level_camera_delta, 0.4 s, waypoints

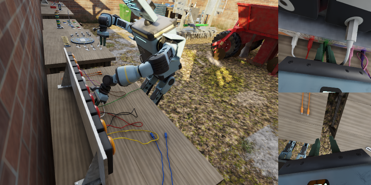R -306 459 1424, -6 100 -6, -80 -1 60, 32. L -235 644 729, -48 84 -26, -47 0 88, 12. Base. Camera 686, 5 57 82, 100 -9 0

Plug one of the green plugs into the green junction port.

R499501499500500500500 L486500494499500501488 B500500500
